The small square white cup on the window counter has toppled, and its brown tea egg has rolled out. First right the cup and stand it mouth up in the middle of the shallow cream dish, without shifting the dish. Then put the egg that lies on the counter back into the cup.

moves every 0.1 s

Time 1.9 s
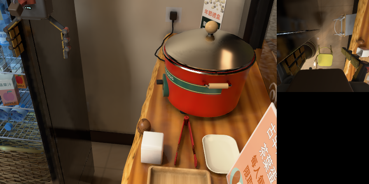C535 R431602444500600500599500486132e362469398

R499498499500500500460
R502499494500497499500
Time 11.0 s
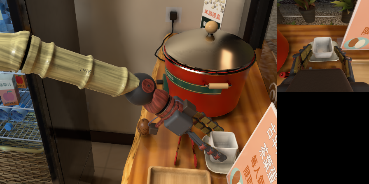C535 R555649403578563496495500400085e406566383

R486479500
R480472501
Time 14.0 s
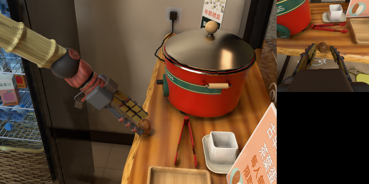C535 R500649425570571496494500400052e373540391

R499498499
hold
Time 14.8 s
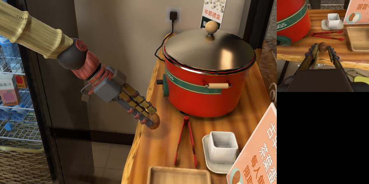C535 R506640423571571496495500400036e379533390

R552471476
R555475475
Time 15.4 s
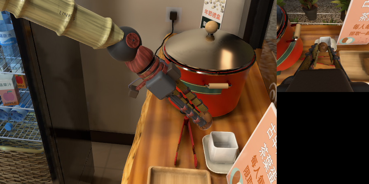C535 R543626406569572496494500400036e402533384

R537498483
R524506488
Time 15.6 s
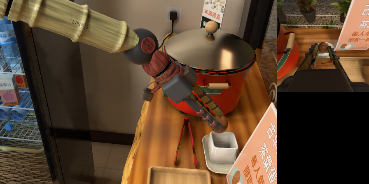C535 R551626403569572496494500400036e407540382

R513512493
R504513496
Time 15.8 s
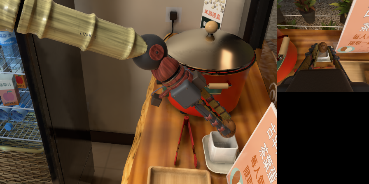C535 R555629401570572496495500400036e408547382

R499509498
R497503499
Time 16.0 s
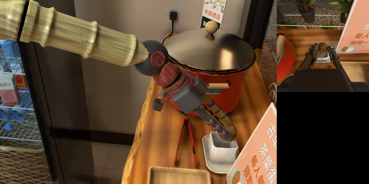C535 R556632401570571496495500400036e409550381

hold
hold
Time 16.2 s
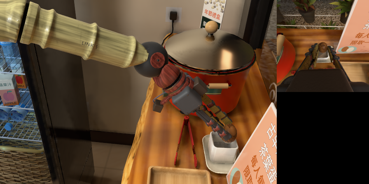C535 R556632401570571496495500400036e409551381

hold
hold
R495497498
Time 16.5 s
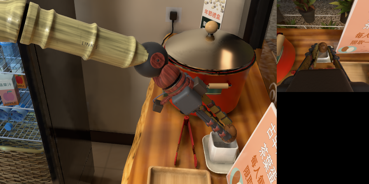C535 R556632401570571496495500400036e409551381

R494497498
hold
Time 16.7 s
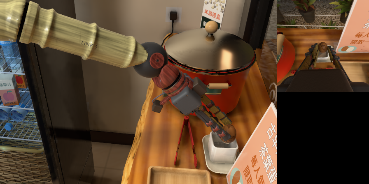C535 R556632401570571496495500400036e409550381

hold
hold
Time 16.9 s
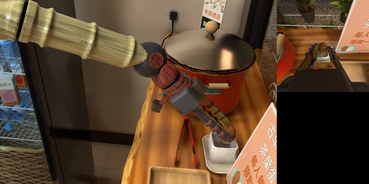C535 R555632401570571496495500400036e409550381

R497503500
R497508500
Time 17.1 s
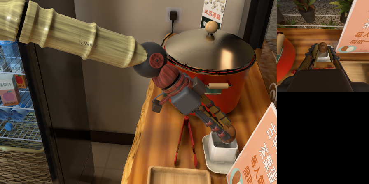C535 R555632401570571496495500400036e409550381

R497511500
R497510499
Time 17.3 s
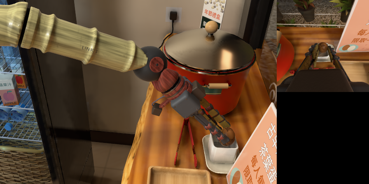C535 R555636401570571496495500400036e409554382

R496506499
R496504498500500499510
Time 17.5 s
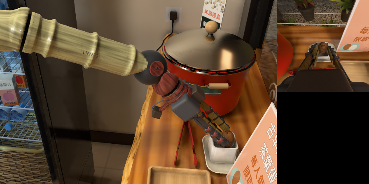C535 R555638401570571496495500400036e409556382

R496499498500500499506
hold
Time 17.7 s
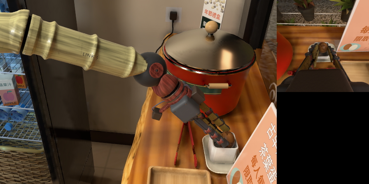C535 R555639401571571496495500400036e409557382

hold
hold
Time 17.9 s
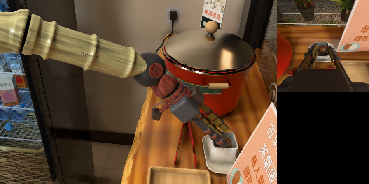C535 R555639401571571496495500400042e408556382

hold
R497496499
